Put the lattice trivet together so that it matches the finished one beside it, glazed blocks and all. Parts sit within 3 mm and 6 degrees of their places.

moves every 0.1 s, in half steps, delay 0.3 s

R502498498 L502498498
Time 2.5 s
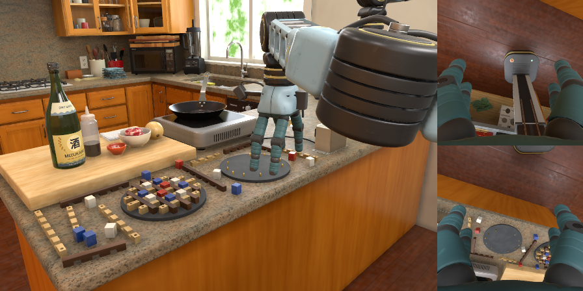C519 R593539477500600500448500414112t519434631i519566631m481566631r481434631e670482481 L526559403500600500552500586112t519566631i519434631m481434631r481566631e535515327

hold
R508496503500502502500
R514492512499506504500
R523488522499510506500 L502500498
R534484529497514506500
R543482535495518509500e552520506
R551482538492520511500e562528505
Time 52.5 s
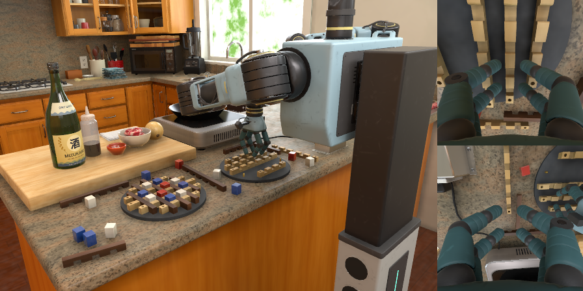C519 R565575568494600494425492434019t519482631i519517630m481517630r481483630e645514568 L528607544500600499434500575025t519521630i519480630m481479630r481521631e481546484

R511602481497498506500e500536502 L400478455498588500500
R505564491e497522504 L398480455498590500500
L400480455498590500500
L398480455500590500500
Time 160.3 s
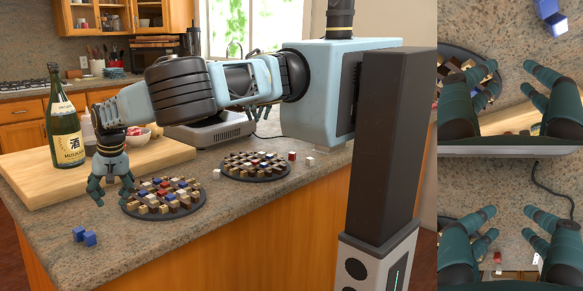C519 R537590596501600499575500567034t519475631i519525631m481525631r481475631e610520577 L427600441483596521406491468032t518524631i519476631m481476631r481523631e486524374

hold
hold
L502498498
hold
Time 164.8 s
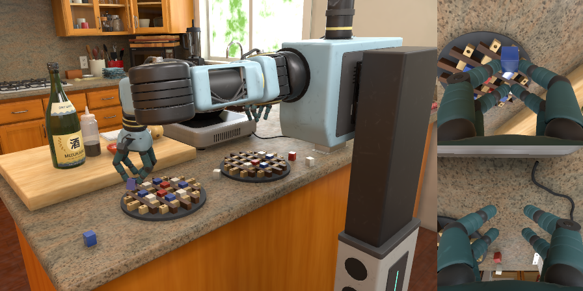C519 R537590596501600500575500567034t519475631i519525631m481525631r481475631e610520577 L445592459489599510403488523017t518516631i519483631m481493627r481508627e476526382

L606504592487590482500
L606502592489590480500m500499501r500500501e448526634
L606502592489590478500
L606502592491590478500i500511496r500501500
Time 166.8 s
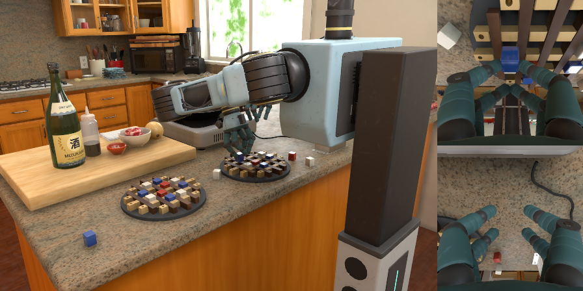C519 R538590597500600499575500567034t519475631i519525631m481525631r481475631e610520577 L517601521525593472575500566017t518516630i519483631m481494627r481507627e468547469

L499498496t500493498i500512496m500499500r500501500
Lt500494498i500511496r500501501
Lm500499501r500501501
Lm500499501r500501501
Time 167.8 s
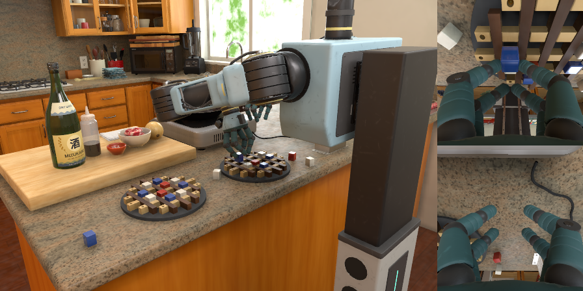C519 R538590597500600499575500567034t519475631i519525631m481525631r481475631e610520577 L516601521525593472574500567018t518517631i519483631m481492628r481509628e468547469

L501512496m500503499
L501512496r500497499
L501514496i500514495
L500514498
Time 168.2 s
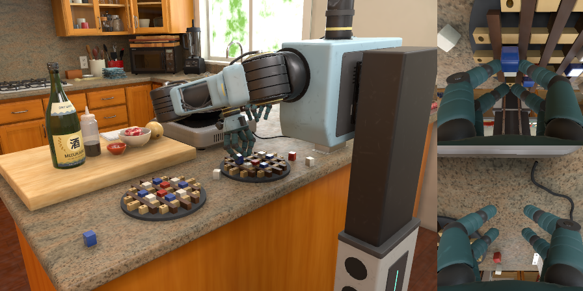C519 R538590597500600499575500567034t519475631i519525631m481525631r481475631e610520577 L517603521524594474574500567017t518516631i519483630m481492627r481509627e467547468

L500514498
L500512498
L500510498
hold
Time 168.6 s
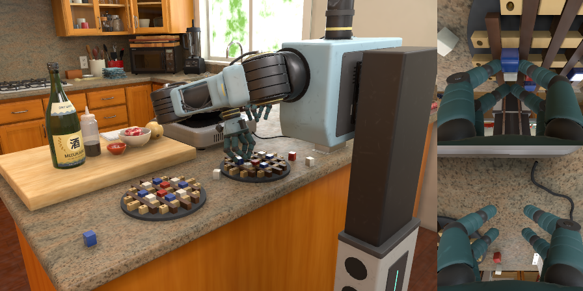C519 R538590597500600499575500567034t519475631i519525631m481525631r481475631e610520577 L517605521524594474574500567017t518516631i519483631m481493627r481508627e468548468

Li500513496m500501500r500501500
hold
hold
Lt500496499i500506498m500500499r500499500
L501498496t500501500i500500499m500499500r500499500
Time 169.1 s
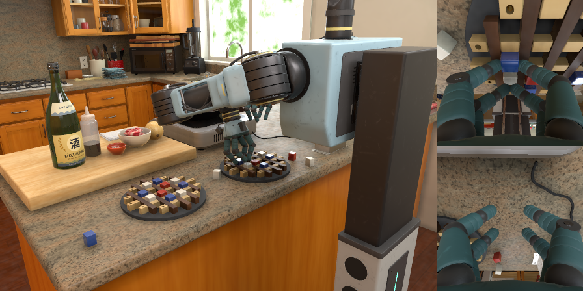C519 R538590597500600499575500567034t519475631i519525631m481525631r481475631e610520577 L517607521524594474574500567017t518516631i519483631m481493627r481508627e468549468

L501496496t500502500i500498500m500497500r500501500
L501490496t500504500i500496500m500495501r500504500
L500476498t500506500i500494500m500490502r500509501
L502460500500498500500i500494500m500488503r500511503
L513444506502486502500i500497500m500489503r500511503
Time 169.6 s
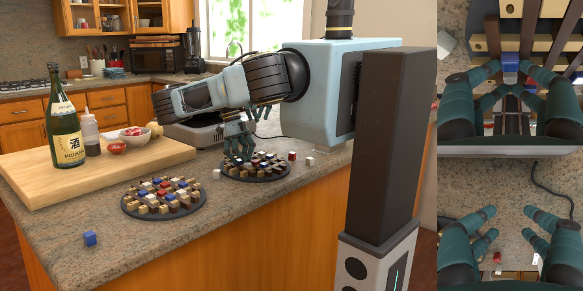C519 R538590597500600499575500567034t519475631i519525631m481525631r481475631e610520577 L517607521524594474574500567021t518518631i519481631m481492627r481509627e468549468

L530436515503470507500m500492502
L552454528504446513500m500495501r500505501
L569478539504428515500m500497501r500503501
L578500544504418515500
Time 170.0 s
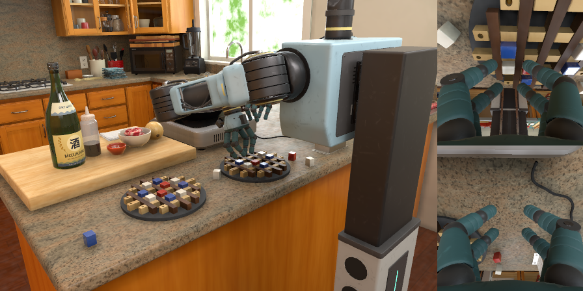C519 R538590597500600499575500567034t519475631i519525631m481525631r481475631e610520577 L517601522524594475573500569032t518524631i519476631m481482630r481518629e467547468

L582508545506414511500
L582510545507412507500m500499500
L582510545510412503500r500501500
L582510547510410501500
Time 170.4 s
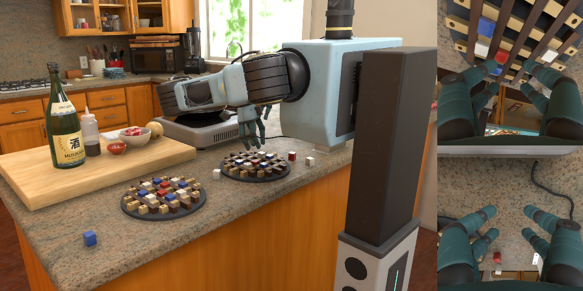C519 R538590597501600499575500567034t519475631i519525631m481525631r481475631e610520577 L530596529523597488536503593032t518524631i519476631m481477631r481523631e470545473

L582510547508410497500
L582510547509410493500
L582512545510412489500
L582512545510414485500
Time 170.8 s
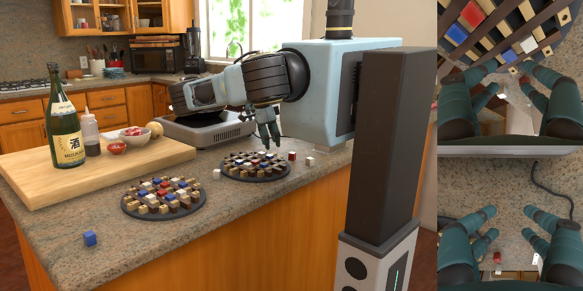C519 R538590597501600499575500567034t519475631i519525631m481525631r481475631e610520577 L542598537522597503491499600032t518524631i519476631m481476631r481524631e477546480

L578512544511416483500
L567520536511430483500
L550526528508446485500
L528524514505468491500
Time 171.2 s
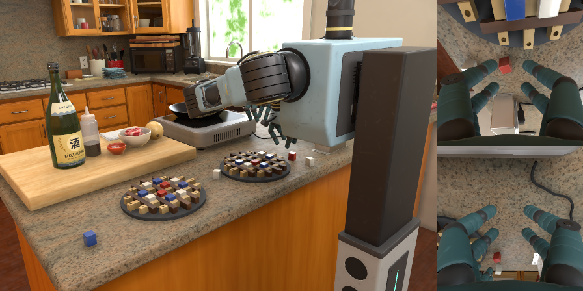C519 R538590597500600499575500567034t519475631i519525631m481525631r481475631e610520577 L558600547521596521436497577032t518524631i519476631m481476631r481524631e486549486

hold
L502504498
hold
hold
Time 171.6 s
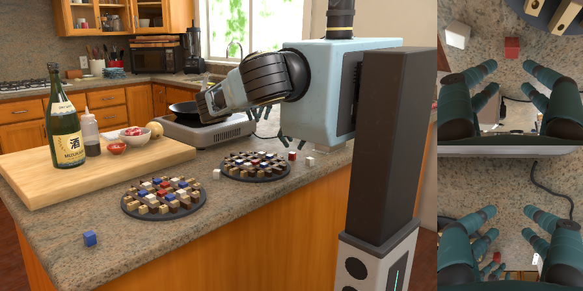C519 R538590597500600499575500567034t519475631i519525631m481525631r481475631e610520577 L567604552520593531416500554032t518524631i519476631m481476631r481524631e494554489

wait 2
L496514499
L494528501502498498500
L494536501
L498532500
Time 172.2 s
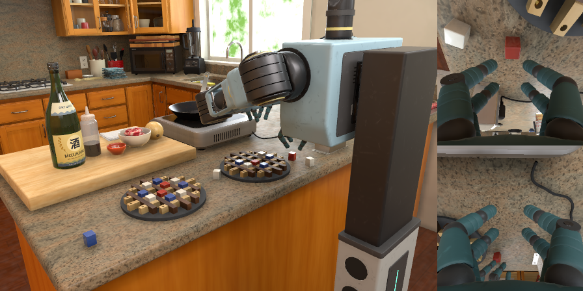C519 R538590597500600499575500567034t519475631i519525631m481525631r481475631e610520577 L567604552520593531416500554032t518524631i519476631m481476631r481524631e494554489

L498520498500500500500
hold
hold
hold
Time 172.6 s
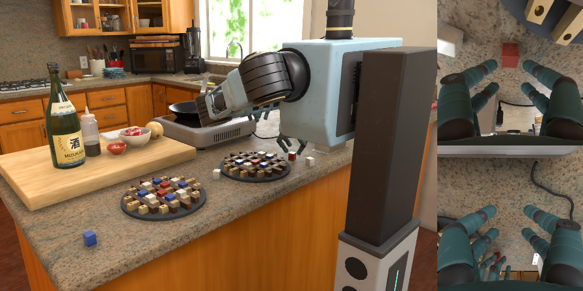C519 R538590597500600499575500567034t519475631i519525631m481525631r481475631e610520577 L566609552520593532415500553032t518524631i519476631m481476631r481524631e494557488

Lt500495500i500504500m500505500r500495500
hold
Li500504500
Lt500495500i500504500m500505500r500495500
Li500504500m500504500r500496500
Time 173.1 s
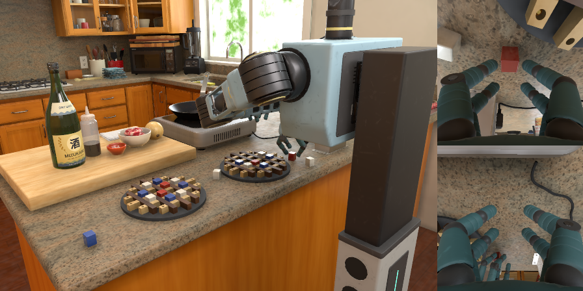C519 R538590597500600499575500567034t519475631i519525631m481525631r481475631e610520577 L566611552520593532415500553028t518522631i519477631m481478631r481523631e495557488

Li500504500
L501500496t500497499i500505499m500505499r500496499
Lt500492497i500513495m500512495r500488495
L501498496t500487495i500519492m500518492r500482492
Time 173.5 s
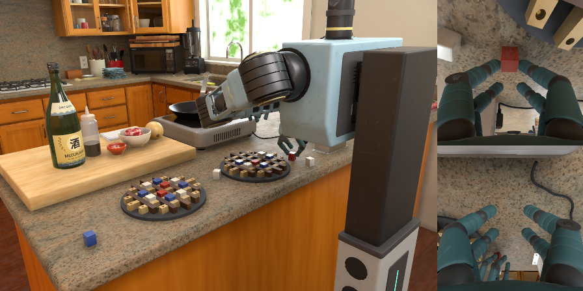C519 R538590597500600499575500567034t519475631i519525631m481525631r481475631e610520577 L566610552520593532415500553020t518517631i519481631m481483631r481517631e495557488

L500488498t500490495i500517493m500513494r500487494
L498472498t500489496i500516494m500507497r500493497
L489442494500502500500t500491497i500514495m500503499r500497499e483470506
L471416488500506500500
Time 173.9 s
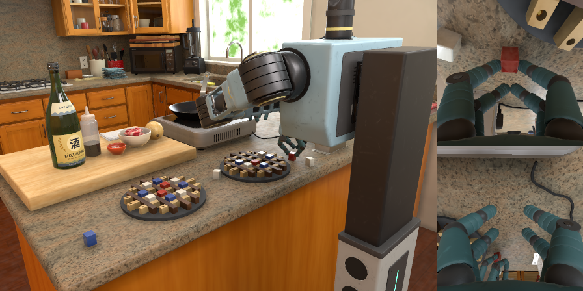C519 R538590597500600499575500567034t519475631i519525631m481525631r481475631e610520577 L566611552520593532415500553017t518516630i519482630m481494627r481506627e495557488

L443396477500512500500m500503499
L418394468500518500500t500492498i500513496m500502500r500498500
L389414457500524500500i500512496
L374446451498528502500t500493498i500511497m500501500r500499500
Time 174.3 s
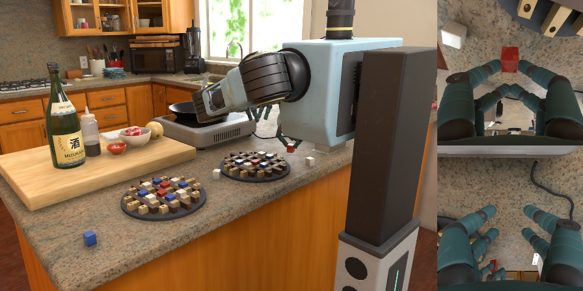C519 R538590597500600499575500567034t519475631i519525631m481525631r481475631e610520577 L563600552521593532416500555017t518516630i519482630m481494627r481507627e492553488

L372500451498528502500t500494498i500510497m500499500r500501500
L383546454500526502500t500496499i500508498m500497501r500503501
L418578466500518500500t500497499i500506498m500496501r500504501
L453582479500510500500i500505499m500496502r500504502
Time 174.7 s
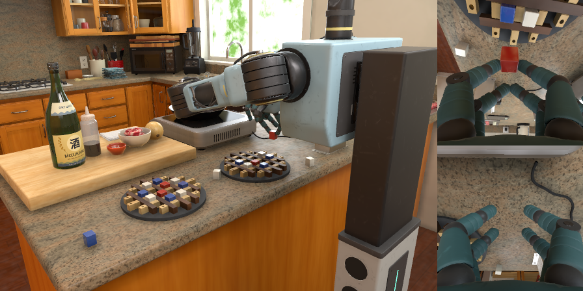C519 R538590597500600499575500567034t519475631i519525631m481525631r481475631e610520577 L545587545525593528425500566018t518516631i519482631m481493628r481507628e477547480

L481558489t500498499m500496501r500504501
Lt500497499m500498501r500502501
Li500506498
L500500498t500495498i500508497m500502499r500498499
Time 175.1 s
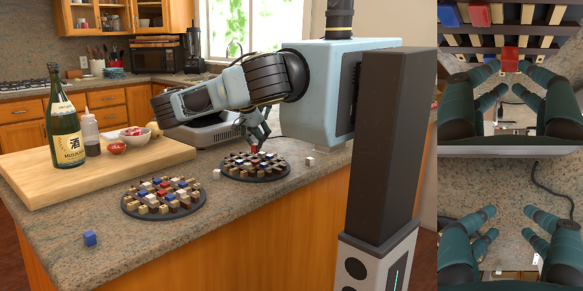C519 R537590597500600499575500567034t519475631i519525631m481525631r481475631e610520577 L531599540528592526432500573019t518516631i519481631m481490629r481511629e468551467

Li500509497m500503499r500497499
Lt500494499m500504499r500496499
L500502500496500501500t500494499i500510497m500504499r500496499
L500506502492500501500t500494498m500503499
